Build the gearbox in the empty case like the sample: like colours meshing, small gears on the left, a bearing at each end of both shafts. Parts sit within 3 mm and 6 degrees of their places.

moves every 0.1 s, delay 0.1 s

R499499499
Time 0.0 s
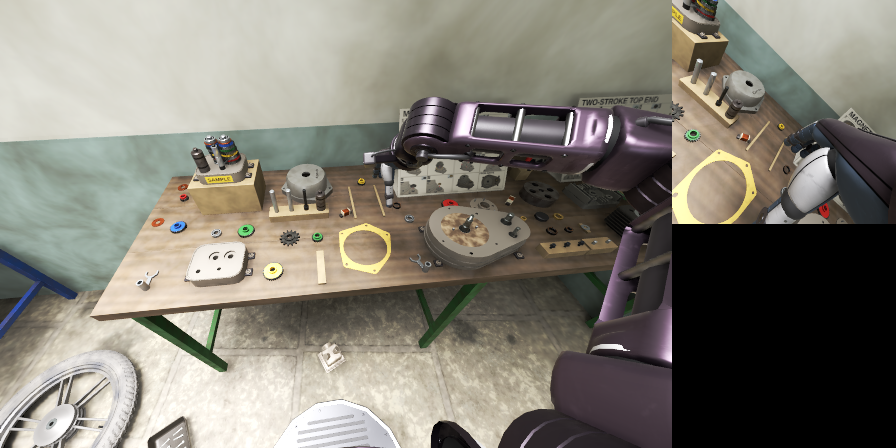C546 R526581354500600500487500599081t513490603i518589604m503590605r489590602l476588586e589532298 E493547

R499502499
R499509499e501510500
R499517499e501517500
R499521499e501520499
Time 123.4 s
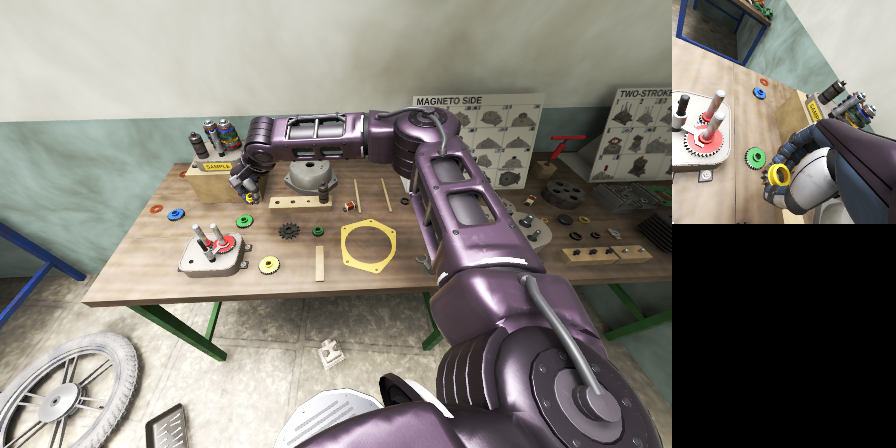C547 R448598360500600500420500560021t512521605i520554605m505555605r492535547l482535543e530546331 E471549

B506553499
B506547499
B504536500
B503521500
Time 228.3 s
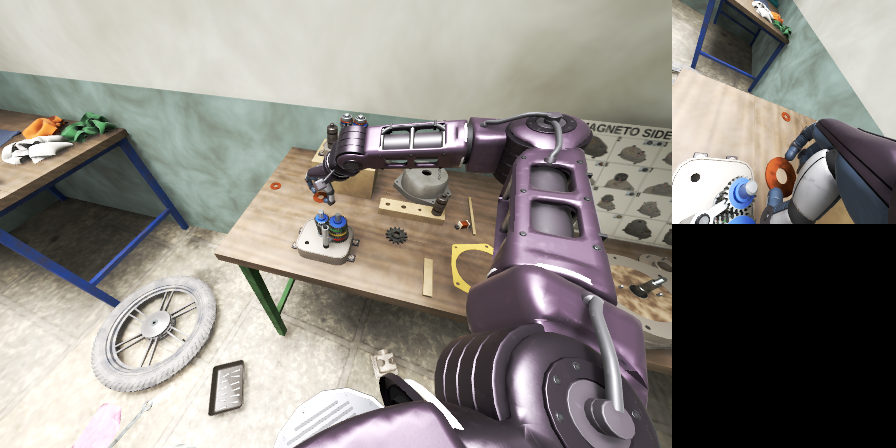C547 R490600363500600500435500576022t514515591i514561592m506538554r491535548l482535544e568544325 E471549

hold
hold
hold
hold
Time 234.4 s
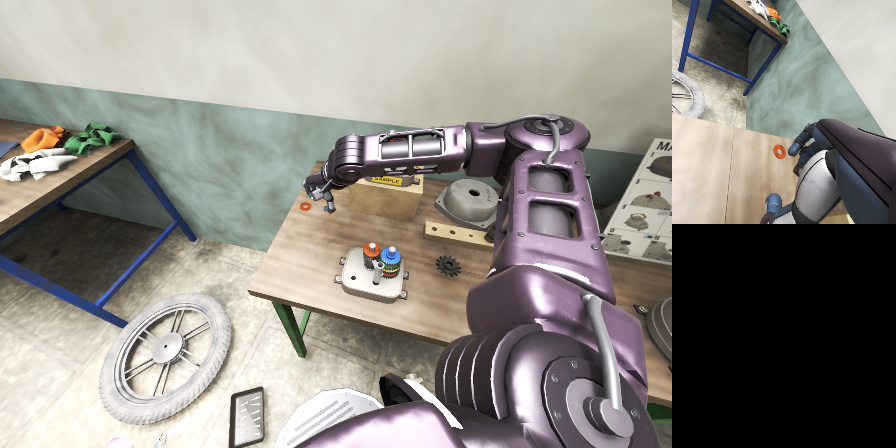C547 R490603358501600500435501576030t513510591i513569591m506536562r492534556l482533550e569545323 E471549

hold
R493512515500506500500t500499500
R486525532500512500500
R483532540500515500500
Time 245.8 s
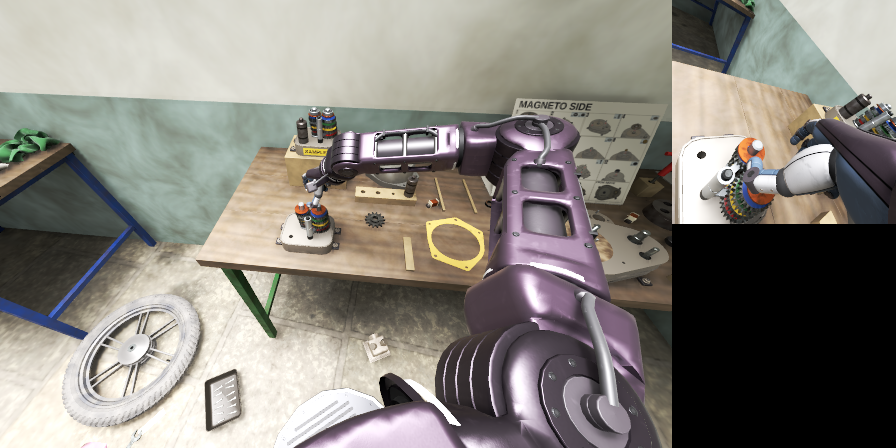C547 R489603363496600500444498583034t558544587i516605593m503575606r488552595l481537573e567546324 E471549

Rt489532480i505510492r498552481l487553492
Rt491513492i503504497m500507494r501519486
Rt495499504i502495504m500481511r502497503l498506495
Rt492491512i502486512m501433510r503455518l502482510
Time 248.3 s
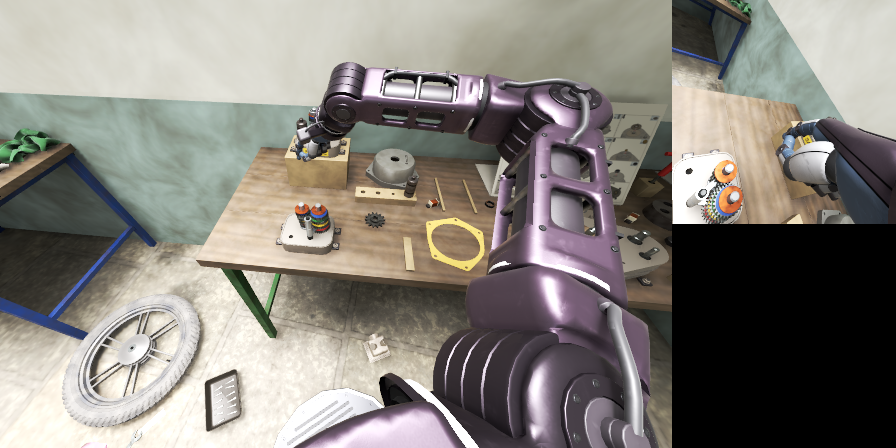C547 R489577364499600500444500583000t528566580i524592602m504534554r491532549l481532546e565535325 E471549

R497502503500500499500 B537499499
B546499499
B553499500
B558498500
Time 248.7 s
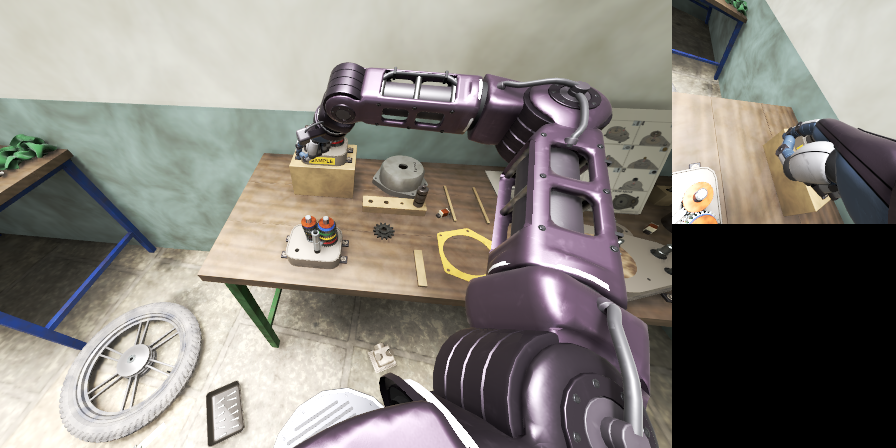C547 R489577364500600500444500583000t528566580i524592602m504534554r491532549l481532546e565535326 E471549

B562498499
B563498499
B562499499
B560499499
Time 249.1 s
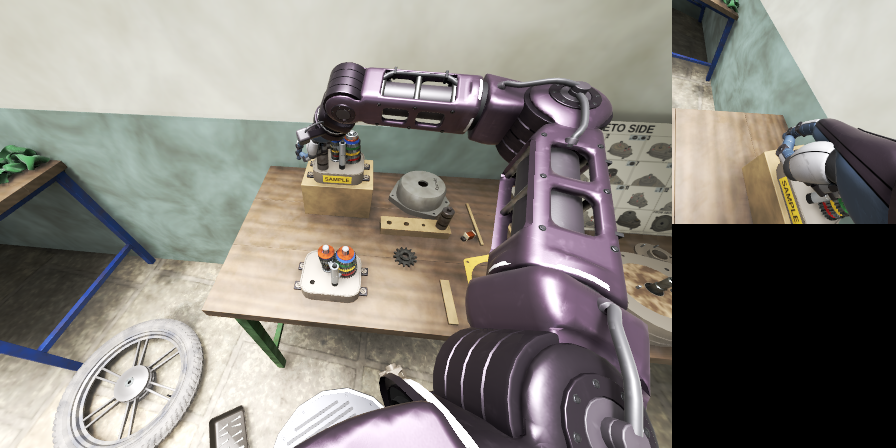C547 R489578363500600500444500583000t528566580i524592602m504534554r491532549l481532546e565535326 E471549

B556499499
B549498499
B541499499
B532499500
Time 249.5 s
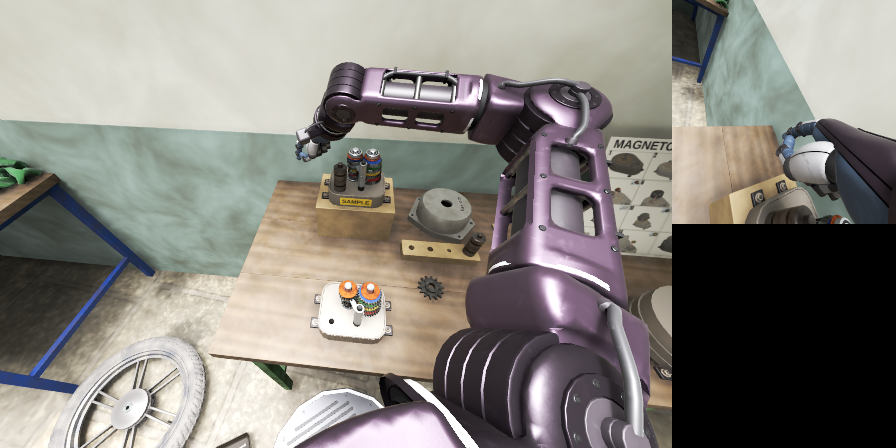C547 R489578363500600500444500583000t528566580i524592602m504534554r491532549l481532546e566535324 E472549

B521499500
B510500500
hold
hold
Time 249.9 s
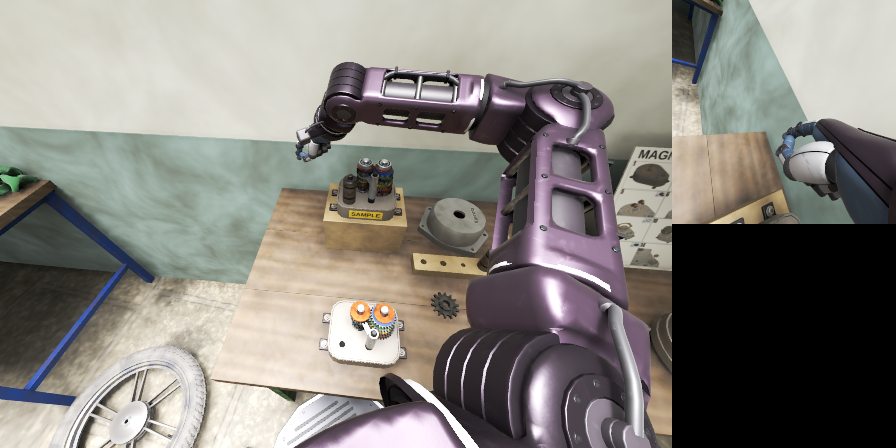C547 R489578363500600500444500583000t528566580i524592602m504534554r491532549l481532546e567535322 E472549

hold
hold
hold
hold
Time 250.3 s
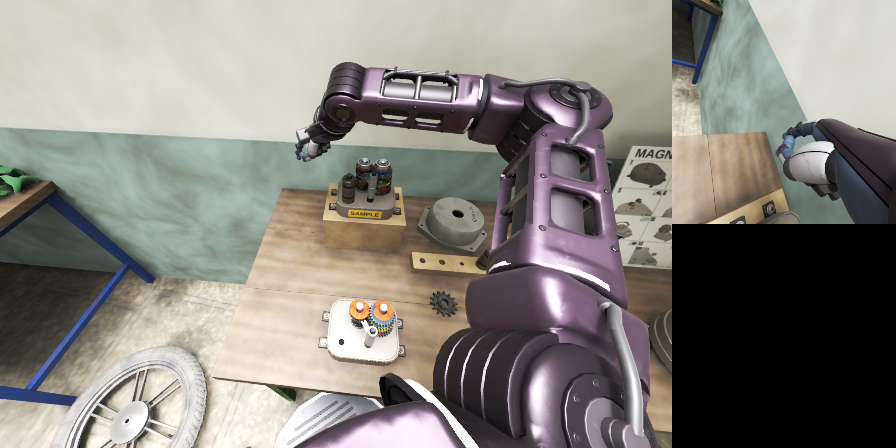C547 R489578363500600500444500583000t528566580i524592602m504534554r491532549l481532546e566535323 E471549

hold
R505482502500499500500
R512469509500498500500
R525479518500495500500
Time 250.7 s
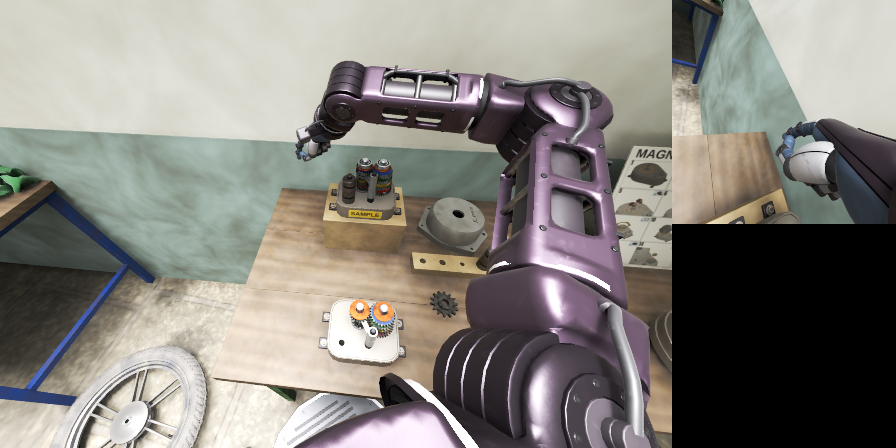C547 R490573364500600500443500582000t528566580i524592602m504534554r491532549l481532546e568534322 E471549

R536499526500493500500
R542512531500492500500
R542515532500491500500
R541515531501491500500e512510494
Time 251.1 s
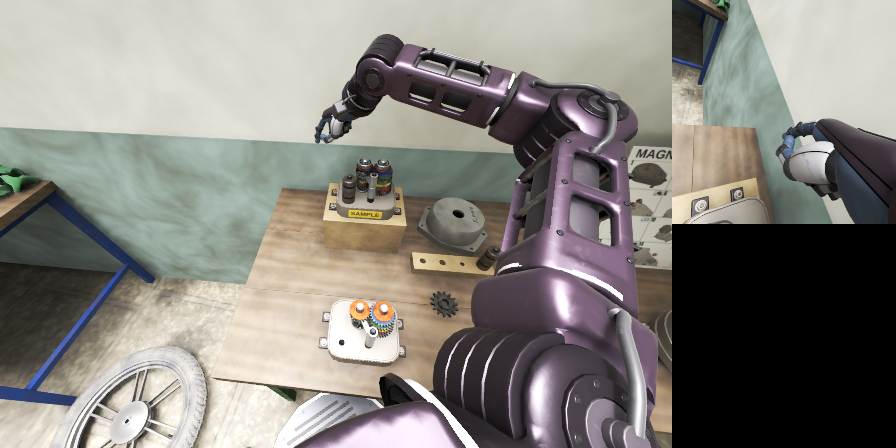C547 R504573376500600499435500576000t528566580i524592602m504534554r491532549l481532546e574539319 E471549

R541515529501491500500
R544515527501492500500
R546516524500491499500
R547517518501490496500
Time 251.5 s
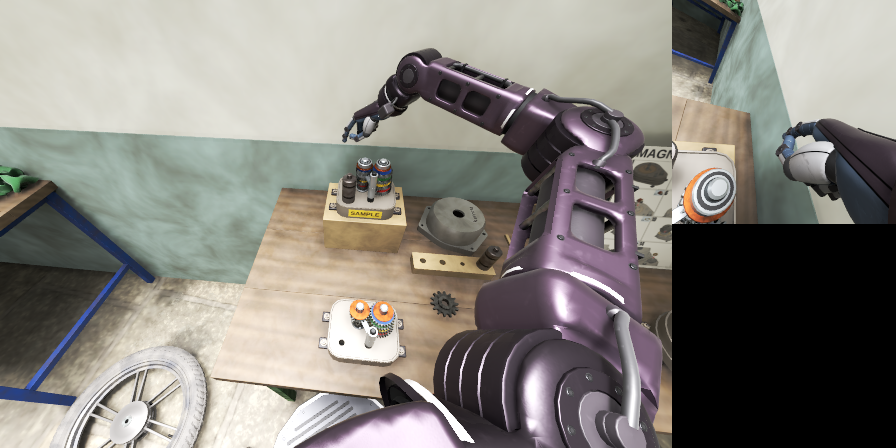C547 R522579388499600499426500568000t528566580i524592602m504534554r491532549l481532546e577543318 E471549

R546517512501489492500
R545517506502488488500
R545518501502488486500
R546519497502488485500
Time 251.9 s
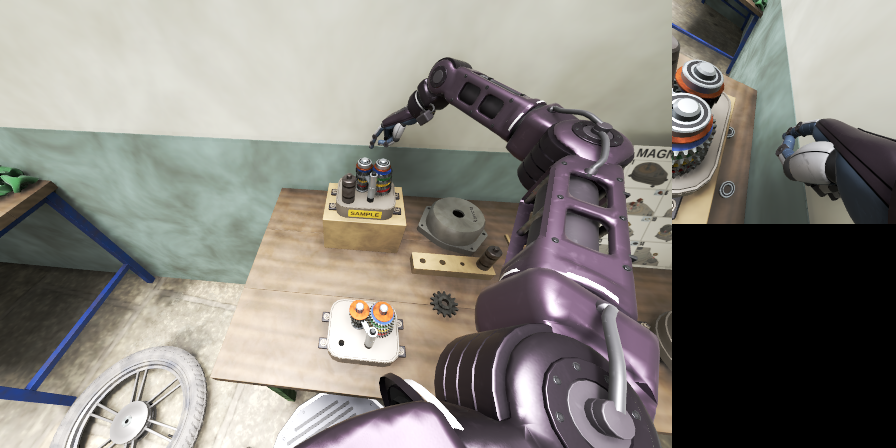C547 R542587393511599501417508555000t528566580i524592602m504534554r491532549l481532546e578546318 E471549

R546520494502488485500e509503494
R542524494502488486500e508504495
R535530494501489488500e506506495
R524539496501493492500
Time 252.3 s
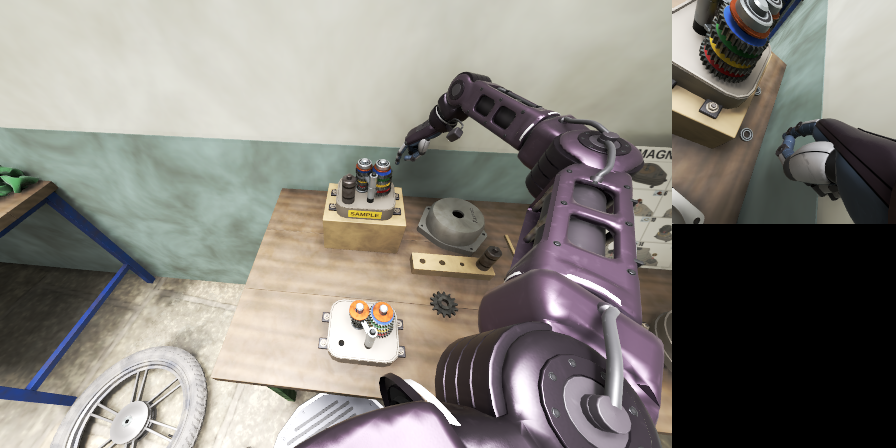C547 R560596391529595507412524541000t528566580i524592602m504534554r491532549l481532546e581548316 E471549

R514547498
R506552498
R501549498
R499531499
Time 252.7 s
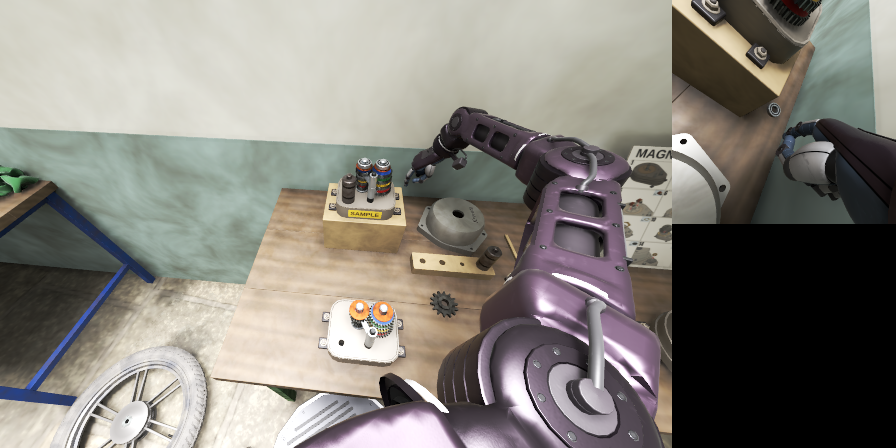C547 R566616390534594509412528538000t528566580i524592602m504534554r491532549l481532546e580555316 E471549

R499512499
hold
hold
hold
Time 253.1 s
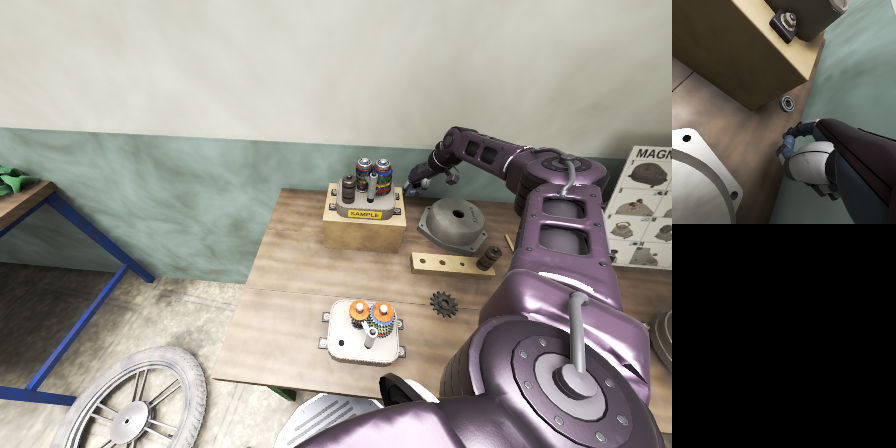C547 R566622391534594509412528538000t528566580i524592602m504534554r491532549l481532546e580556317 E471549

hold
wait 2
R489502500
R478505502
R472508503
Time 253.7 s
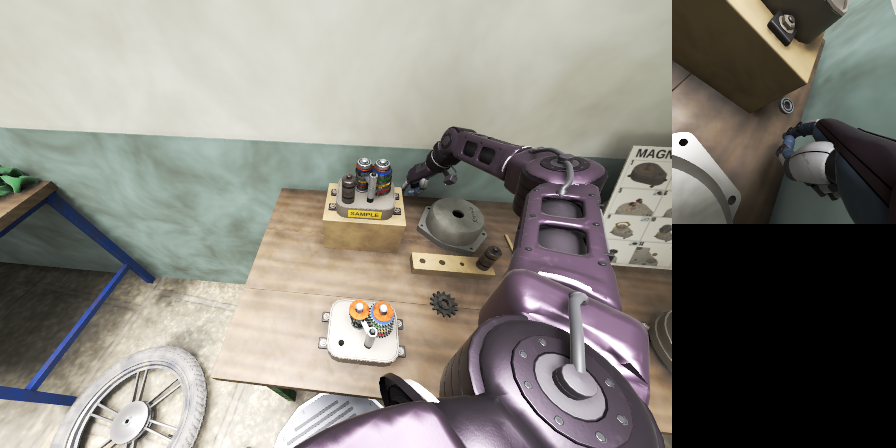C547 R562623391534594509412528538000t528566580i524592602m504534554r491532549l481532546e578556318 E471549

R472508503
R473508503
R474508502
R479509502e487502507
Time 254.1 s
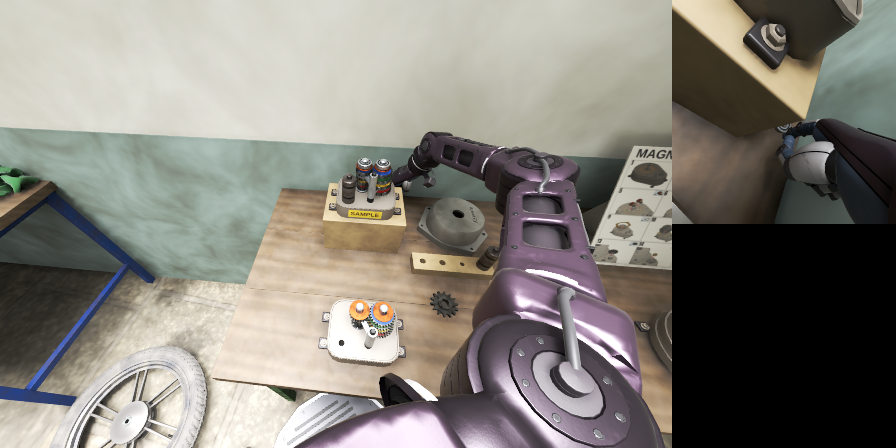C547 R552626393534594509412528538000t528566580i524592602m504534554r491532549l481532546e573558321 E471549

R483510501
R491510500
R496511499
R500506499
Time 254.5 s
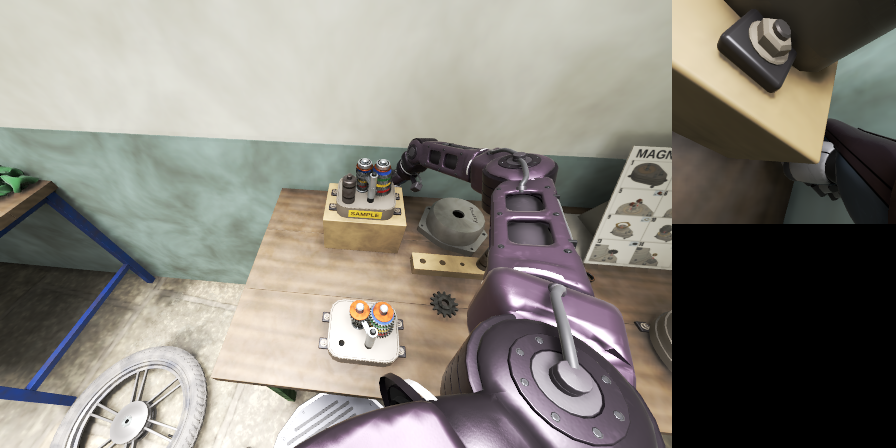C547 R547631393534594509412528538000t528566580i524592602m504534554r491532549l481532546e570560323 E471549

R501502499
R507499497
R513499496
R518499495
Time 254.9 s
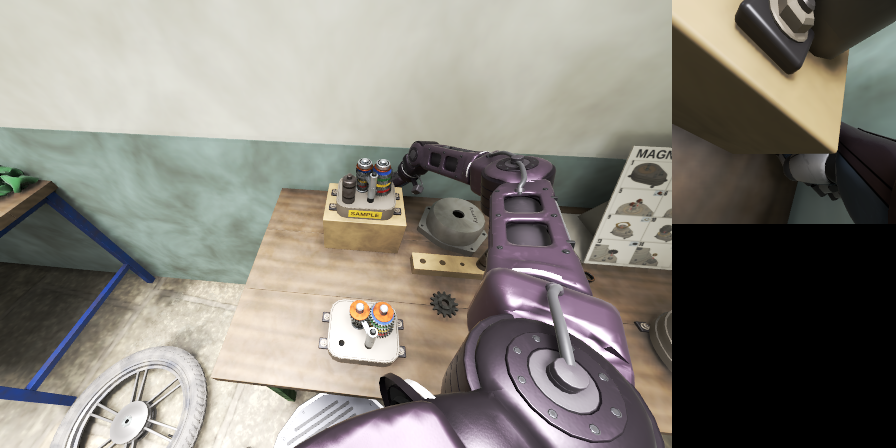C547 R550632393534594509412528538000t528566580i524593602m504534554r491532549l481532546e571560322 E471549

R519499495
R519499495
R518499495
R518499495
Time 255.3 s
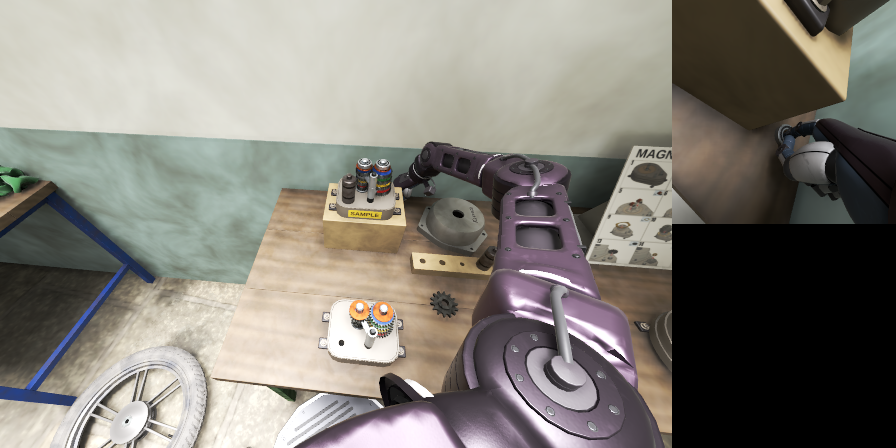C547 R558632391534594509412528538000t528566580i524593602m504534554r491532549l481532546e575560320 E471549

R518499495
R518499495
R517499495
R511499497
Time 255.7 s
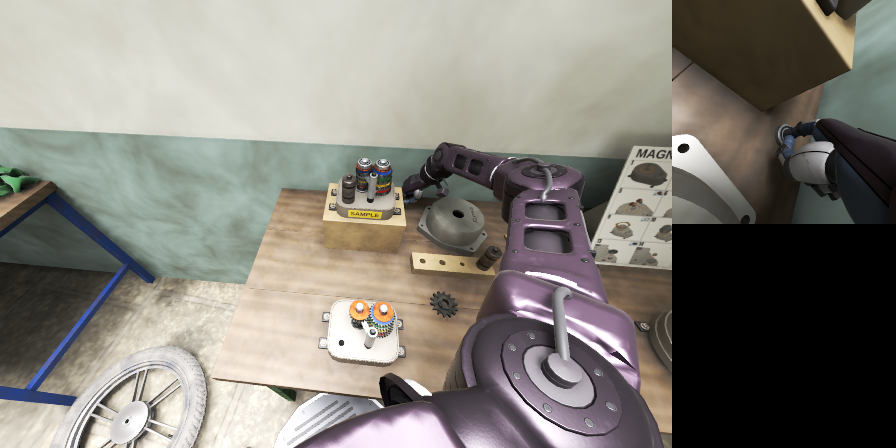C547 R565631390534594509412528538000t528566580i524593602m504534554r491532549l481532546e578560318 E471549

R504497498
R499488499
R499478499
R499472499
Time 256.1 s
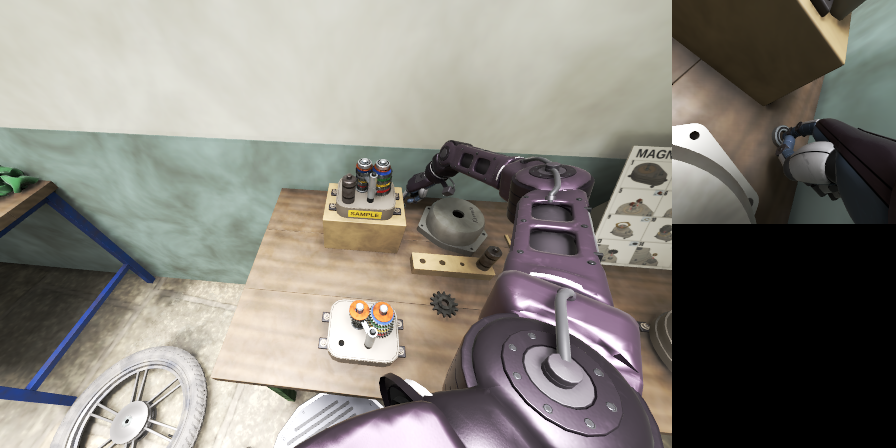C547 R566627390534594509412528538000t528566580i524592602m504534554r491532549l481532546e579559316 E471549

R499473499
R499483499
R499493499
hold
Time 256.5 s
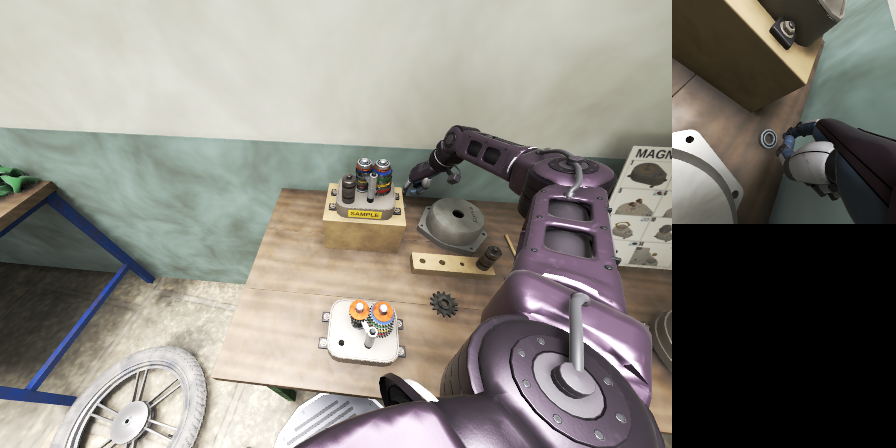C547 R566620390534594509412528538000t528566580i524592602m504534554r491532549l481532546e581556316 E471549

hold
Rt500498502
Rt499486514i499499501m500499510
Rt495463525i497498502m500508534r500500501
Rt491441524i496497502m500535548r500501504l501500501
